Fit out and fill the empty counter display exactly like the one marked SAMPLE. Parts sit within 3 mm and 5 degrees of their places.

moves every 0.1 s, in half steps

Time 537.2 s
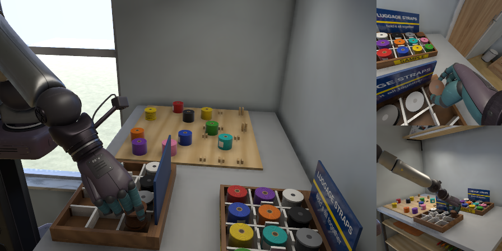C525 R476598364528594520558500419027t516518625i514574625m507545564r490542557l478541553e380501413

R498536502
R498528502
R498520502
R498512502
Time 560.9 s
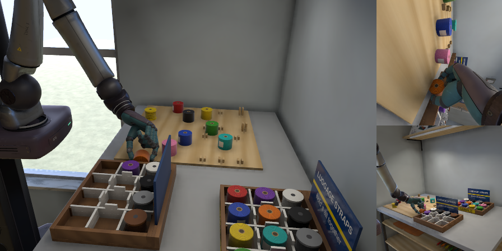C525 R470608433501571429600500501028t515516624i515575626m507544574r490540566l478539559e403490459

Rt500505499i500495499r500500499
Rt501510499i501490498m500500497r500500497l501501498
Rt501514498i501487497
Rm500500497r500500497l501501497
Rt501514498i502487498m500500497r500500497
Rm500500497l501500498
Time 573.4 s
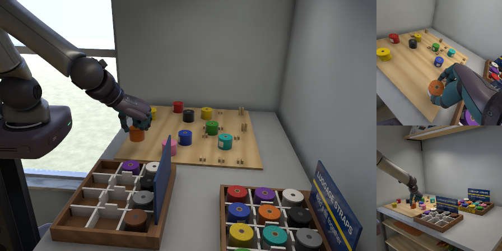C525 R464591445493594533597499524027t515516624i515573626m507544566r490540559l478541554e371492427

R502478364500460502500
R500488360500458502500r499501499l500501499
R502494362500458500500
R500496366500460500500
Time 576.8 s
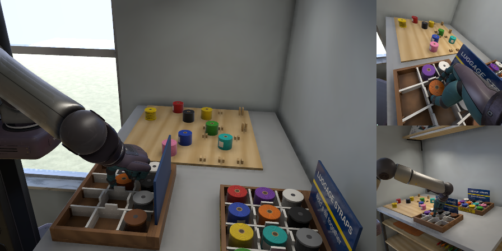C525 R465603397478594526576500565028t515516624i515573626m507544565r490542558l478542552e384520395

Rt500497500i500503500
hold
hold
R498496502t500501500i500503500m500500503r500500502l500499502
R498482502t500503500m500500506r500499504l500498504
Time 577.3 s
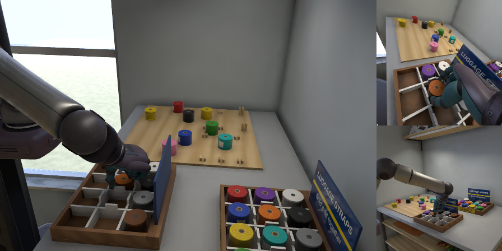C525 R465603397478594526576500565032t515513624i515576626m507544566r490542558l478541553e384520395

R498462502i500501500m500500506l500500503
R498434502m499500505l501499504
R500412506r500500502l501499503
R514398526498500498500m500500502r500500502l501499503
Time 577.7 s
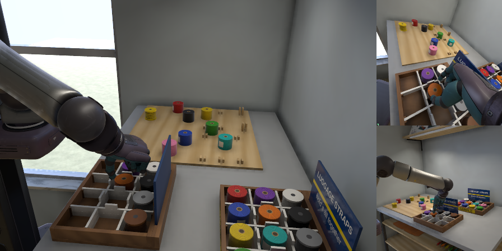C525 R465595397478594526576500565030t515516624i515577626m506544572r490541562l478540558e383516397

R531396550498500496500r500500502
R551410581494500494500m500500501r500500502
R565430603490500492500m500500501r500500502
R578456617488500490500
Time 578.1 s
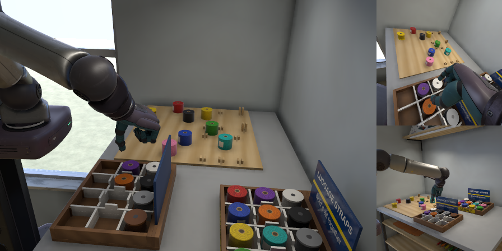C525 R472581406480595523576500565029t515516624i515577626m506544574r490541565l479539559e384509404

R588476621488500488500
R596494617488500488500
R604506613488500488500
R608516606486500486500
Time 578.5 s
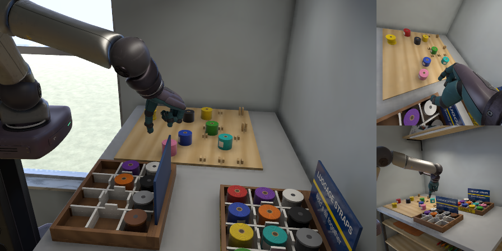C525 R487578424485597517576500565029t515516624i515577626m506544574r490541565l479539559e392506410

R611524602486500486500
R613532596486500486500
R615536594486500486500
R613538588488502486500
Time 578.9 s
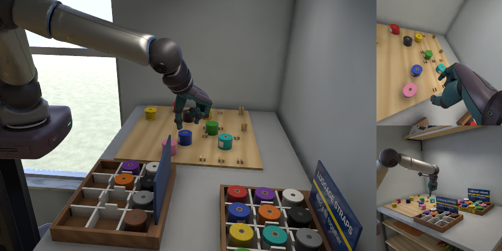C525 R505583438491599509576501565029t515516624i515577626m506544574r490541566l479539559e406508415

R611540586488502486500
R601540579488502488500
R593540571490500488500
R579538561492500492500
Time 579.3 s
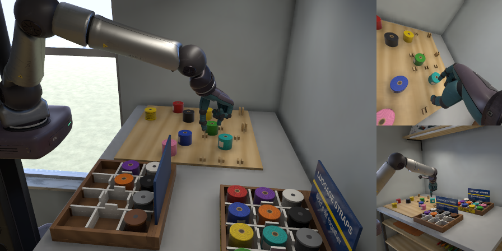C525 R522589450497600503576500565029t515516624i515577626m506544574r490541566l479539559e420513421

R565536549494500494500
R549532535
R532528526
R518520514
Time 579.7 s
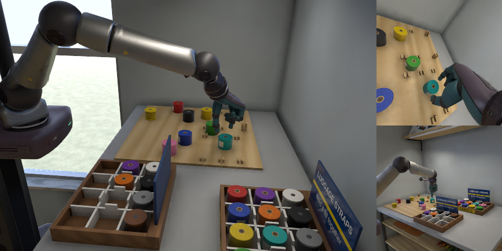C525 R531595457499600500576501565029t515516624i515577626m506544574r490541566l479539559e429518425

hold
hold
hold
hold
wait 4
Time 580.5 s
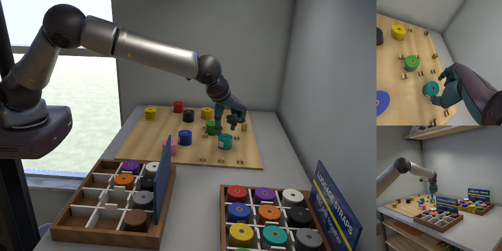C525 R533596457500600500576500565029t515516624i515577626m506544574r490541566l479539559e430519426

R498508500t500493500i500507500
R498518500
R496528500500500498500
R498530500e506516488
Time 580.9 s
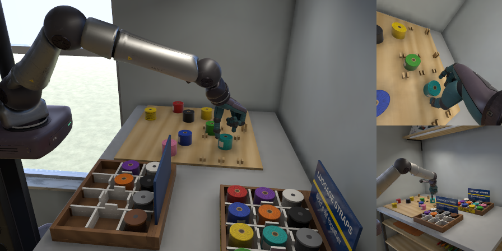C525 R533599457500600500576500565039t515510624i515584626m506544574r490541566l479539559e431520425

R498526500
R498518500
R498510502
hold
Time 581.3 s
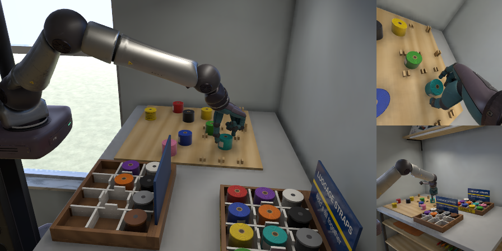C525 R533602457500600500576500565039t515509624i515584626m506544574r490541566l479539559e431521424

hold
R498500500
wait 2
Rt500506500i500497500
hold
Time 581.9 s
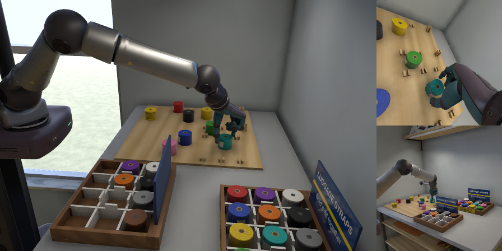C525 R533603457500600500576500565036t515512624i515583626m506544574r490541566l479539559e431522424

Rt500506500
Rt500504500i500496500
Rt500503500i500495500
Rt500503500
Rt500504500i500494500
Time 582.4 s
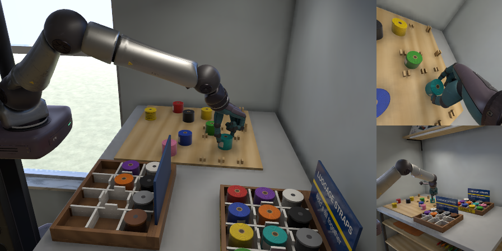C525 R533603457500600500576500565027t515518625i515576626m506544574r490541566l479539559e431522424

Ri500493500
Rt500501500i500497499
Rt501506499i501494499m500500498r500500499l500500499
Rt501508499i501493499m500500497r500500497l500500497
Rt501509499i501492499m500500497l501500497
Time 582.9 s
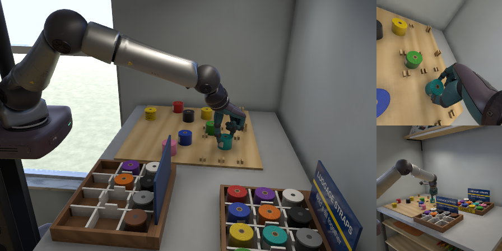C525 R533603457500600500576500565026t515519624i515575626m506544572r490540564l478539557e431522424

R498488500i501491499m500500497r500500497
R498472500m500500497r500500497l501501498
R490450496m500500497l500500498
R478432490m500500497r500500497l500500498
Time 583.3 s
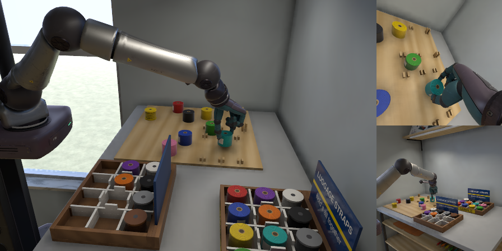C525 R532598457500600500576500565026t515519625i515575626m506544568r490540560l479540555e430520424

R450426477m500500497l500500498
R419430463
R391440452m500501498r500501499l500501499
R373452444
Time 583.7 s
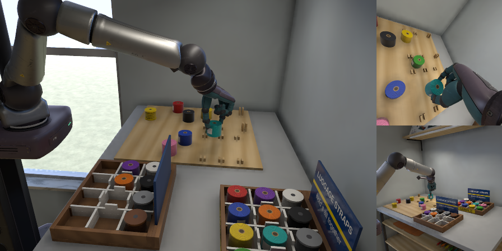C525 R520588452501600500576499565026t515519625i515575626m506544565r490541558l478540553e419511422

R365460440
R363468436r500501499l500501499
R363472434
R365476428
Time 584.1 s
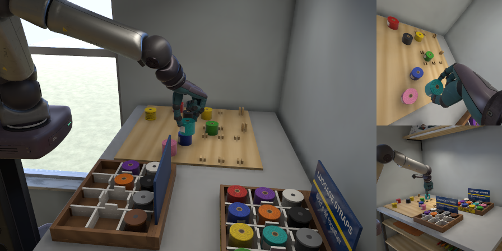C525 R499583442501600500576499565026t515519625i515575626m506545565r490542557l478542552e400502419

R371480420
R379486408
R389492396
R402498383e418504477
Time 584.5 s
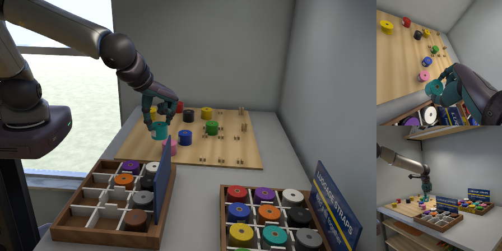C525 R481581428501600500576499565026t515519625i515575626m506545565r490542557l478542552e382497419

R416504373
R430510365
R442516361500500502500
R452522359
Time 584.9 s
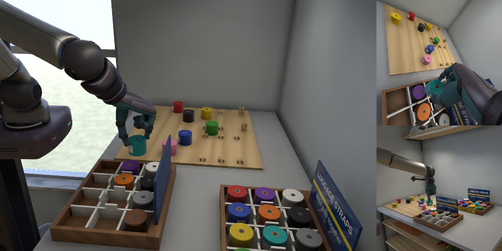C525 R470582408501600500576499565026t515519625i515575626m506545565r490542557l478542552e372500414

R460524365
R466526376
R472528392
R477528408
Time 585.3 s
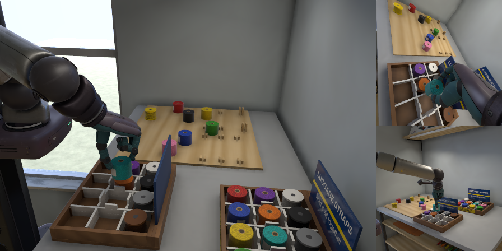C525 R464587389500600500576500565026t515519625i515575626m506545565r490542557l478542552e371507406

R481530432
R487532454
R492528478
hold
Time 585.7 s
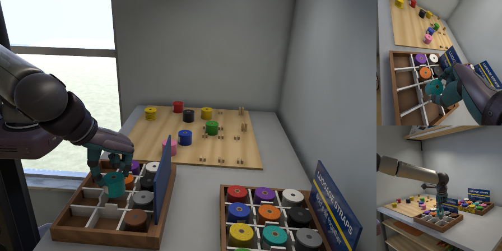C525 R462591381500600500576500565026t515519625i515575626m506545565r490542557l478542552e371511401

R498508498
hold
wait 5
R500496504
hold
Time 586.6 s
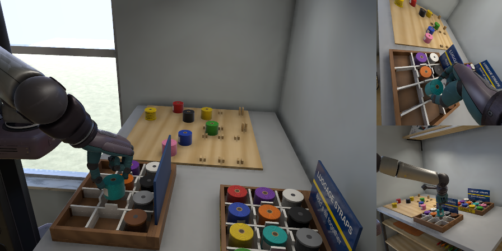C525 R462592381500600500576500565026t515519625i515575626m506545565r490542557l478542552e371512400

hold
hold
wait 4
R498512500
R500524500
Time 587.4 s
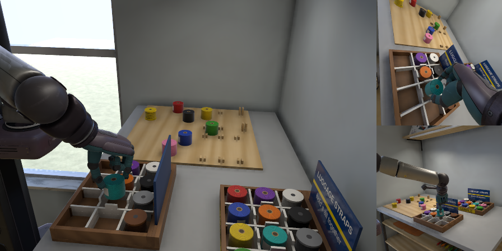C525 R462593381500600500576500565026t515519625i515575626m506545565r490542557l478542552e371512401

R500538500
R500542502
R500542502
R498536504
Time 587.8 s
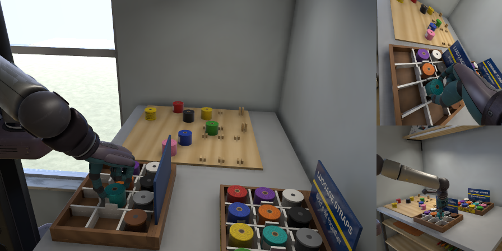C525 R462599381500600500576500565026t515519625i515575626m506545565r490542557l478542552e371514398

R498528502
R498520502
hold
R500504502
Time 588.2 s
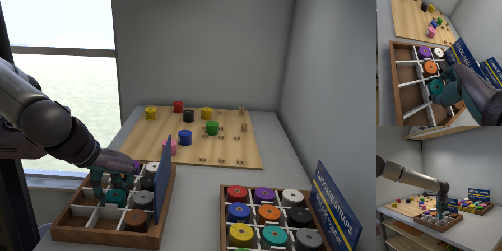C525 R462602381500600500576500565026t515519625i515575626m506545565r490542557l478542552e372516397

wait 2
Rt500504499i500496499
Rt500501500i500501500
Rt500498500i500503500
Rt500497500i500503500
hold
Rt500499500
R498490502m500499504r500498503l501498504
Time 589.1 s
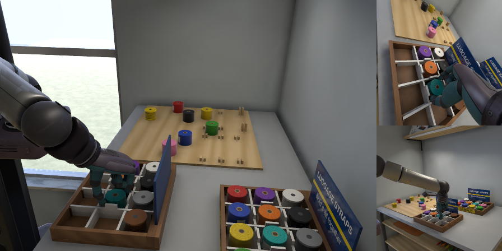C525 R463603381500600500576500565031t515515625i515578626m506545565r490542557l478541552e372516397

R498476502t500501500m500500506r500497504l500499503
R500458512m500500506r500499506l500498505
R504446530i500499500m500500505l500499504
R509442558r500501503l501499503
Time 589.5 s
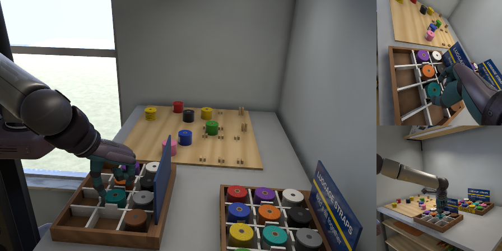C525 R463597383500600500576500565030t515516625i515577626m506544572r490540564l478539558e371513399

R513442588m500499502r500500502l501500502
R518448612r500500502
R520454626m500500501
R524462634
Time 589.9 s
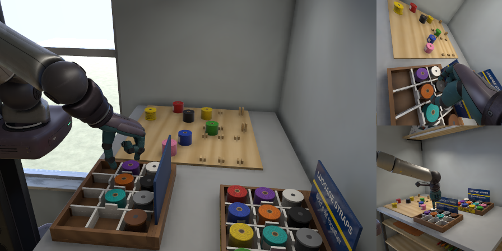C525 R466589399500600500576500565029t515516625i515577626m506544574r490540566l479539559e371505407

R528472636
R536482636
R544492633
R552504629
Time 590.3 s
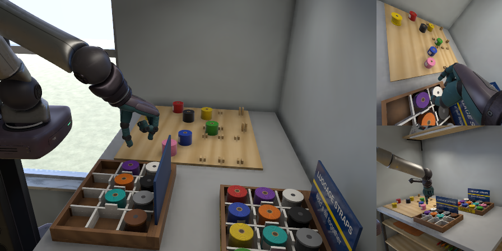C525 R473586420500600500576500565030t515516625i515577626m506544574r490540566l479539559e374499415

R558514621
R560524609
R557528595
R551532581
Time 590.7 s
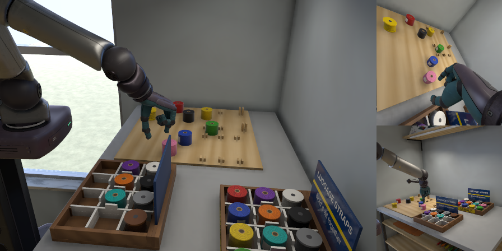C525 R482590437500600500576500565030t515516625i515577626m506544574r490540566l479539559e384498418

R543532567
R533532552
R523530536
R512524522
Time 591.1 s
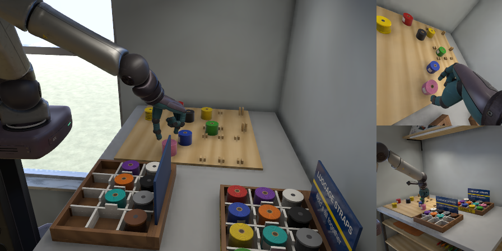C525 R488595444500600500576500565030t515516625i515577626m506544574r490540566l479539559e392500418

R504516512
hold
hold
hold
hold
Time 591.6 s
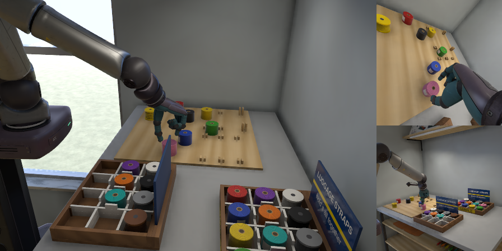C525 R488596445500600500576500565030t515516625i515577626m506544574r490540566l479539559e393501418

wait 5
R498498498
hold
hold
R498508500t500493500i500507500
R498520502
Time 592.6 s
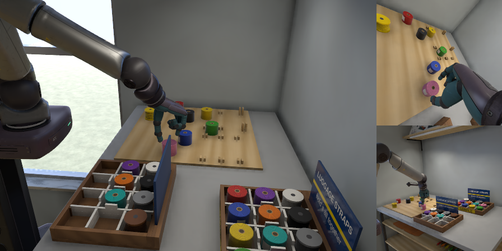C525 R488597445500600500576500565035t515513625i515581626m506544574r490540566l479539559e393501418

R498528504i500506500
R498530504
R498526502
R498520500
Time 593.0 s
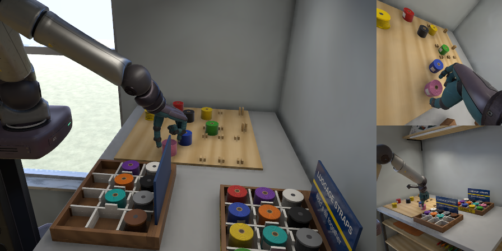C525 R488601446500600500576500565040t515509625i515584626m506544574r490540566l479539559e395502416

hold
R498506500
hold
hold
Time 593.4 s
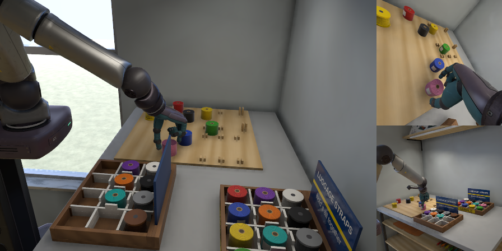C525 R488603446500600500576500565040t515509625i515584626m506544574r490540566l479539559e396503415

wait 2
Rt500506500i500496500
hold
Ri500496500
Rt500504500i500495500
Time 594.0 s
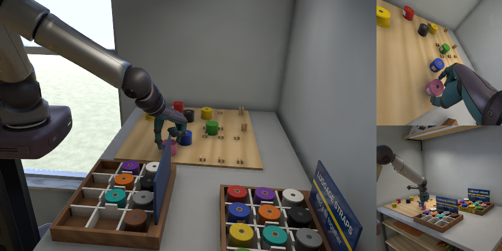C525 R488603446500600500576500565032t515515625i515580626m506544574r490540566l479539559e396503415

Ri500495500
Rt500503500i500495500
Rt501504500i500494500
Rt501500500i500499500
